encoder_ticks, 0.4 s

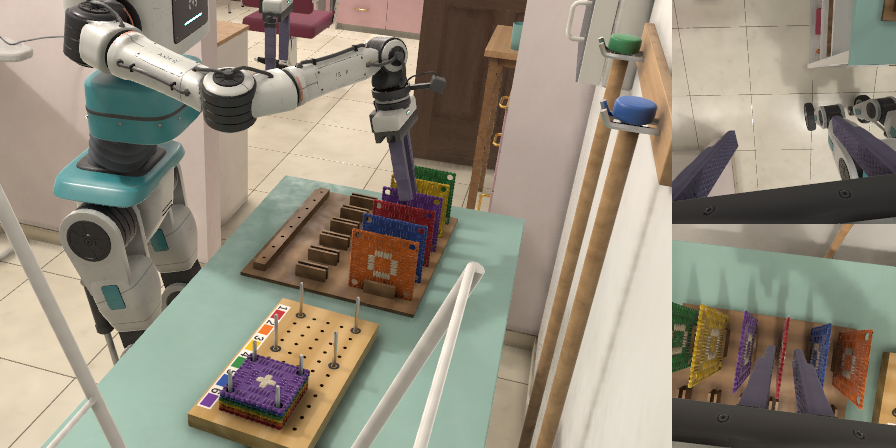R joints 80 26 -73 73 65 -90 54, 623 -176 164, 25 -5 -97, -17 -99 0, 24. L joints 94 98 -77 144 104 -101 47, 241 350 222, 0 0 -100, 0 -100 0, 128. Torso joints 393. Base. Camera 668 -1453 775, -12 87 -48, 98 17 6
2953,2344,1218,2883,2787,1020,2660,24,3120,3164,1172,3682,3228,903,2579,128,393,0,0,2048

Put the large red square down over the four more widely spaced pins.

2911,2345,1208,2879,2761,1060,2662,24,3120,3165,1172,3682,3228,903,2579,128,393,0,0,2048
